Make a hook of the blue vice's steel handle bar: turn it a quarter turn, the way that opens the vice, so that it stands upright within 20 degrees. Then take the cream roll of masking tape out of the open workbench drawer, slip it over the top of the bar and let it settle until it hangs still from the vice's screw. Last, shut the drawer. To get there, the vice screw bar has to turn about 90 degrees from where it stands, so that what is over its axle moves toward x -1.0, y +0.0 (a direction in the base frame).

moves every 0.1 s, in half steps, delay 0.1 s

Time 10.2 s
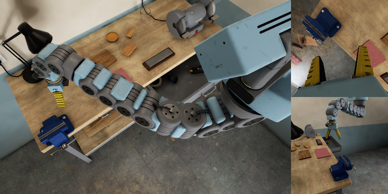C562 R398703358492599494490505599092e455640337

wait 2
R500500502
R499504504502498500500
R499506506506494499500
R499508506508492500500
R500510510508492500500
R499514512510490500500e500514490
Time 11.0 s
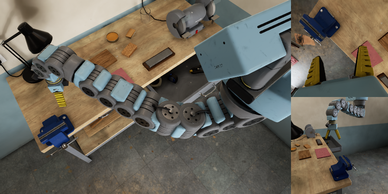C562 R398704359492600497486501599092e454642336

R498514516512488501500e499518487
R499514514515486499500
R497516520518484500500
R498518518519482498500e498528481
R497514520521482499500
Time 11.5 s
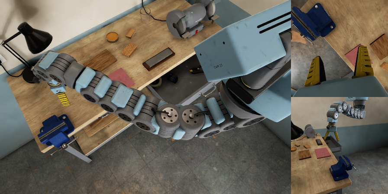C562 R397708364492599509474489596092e454648334

R495514519521478499500e503532480
R499518522523476497500e503540480
R495510521526476496500e501544480
R495510519528474496500e508544475
R496510518528470494500
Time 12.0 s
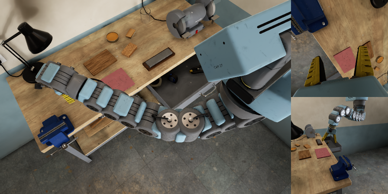C562 R397712369491596527454472584092e454657329

R497508514530468493500
R490504508533466491500
R488504497534462487500
R484498490534456487500
R480500479535452484500
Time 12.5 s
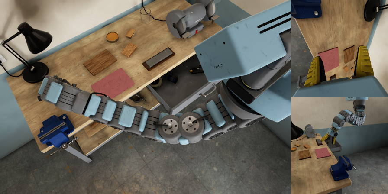C562 R394713372486586550428457554092e456670321

R476500461538446480500
R471498442538442478500
R473506432537440476500
R473506422535438473500
R479508415537440474500e528562453
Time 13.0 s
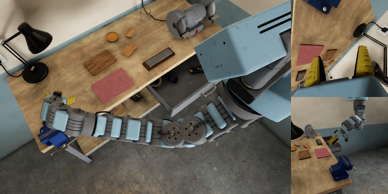C562 R387713360471570565406465495092e461684309

R482512410535442473500e526558453
R487516408535444473500
R491514407535444475500
R497516409535446475500
R504518413535448475500
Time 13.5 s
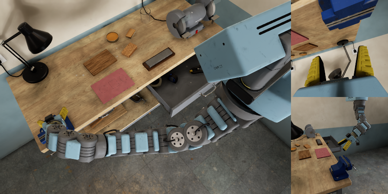C562 R383716335451559564421500439092e469699296

R510518414534452477500
R515522421534454479500
R518520424533456481500e544556453
R520518431533458481500e543552449
R525518428538454480500e552550455
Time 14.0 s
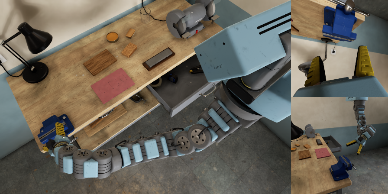C562 R386721313435552556457536417092e479710289

R532520436535458484500e552542471
R526516451530466487500e545534482
R525516457528470488500e543530485
R528516459528472488500e543528485
R527512465527472490500e540526487
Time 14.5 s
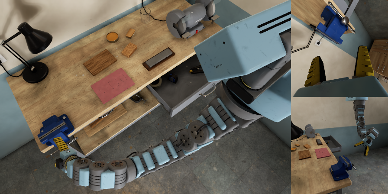C562 R393726296424547545496566425092e492721280

R527510472525476491500e540524489
R526510477522480493500e537520492
R524508479522482493500e532518493
R523508483520484494500e530516493
R522510487516486493500e528514494
